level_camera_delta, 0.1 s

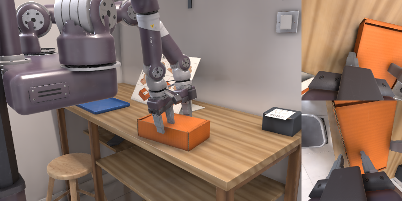R 45 355 950, 17 96 21, 62 -27 74, 54. L 142 368 1062, 14 99 -11, -64 0 -77, 0. Base. Camera 428, -1 26 96, 100 3 0

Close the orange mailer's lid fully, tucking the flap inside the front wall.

R501487499500500500499 L501490503
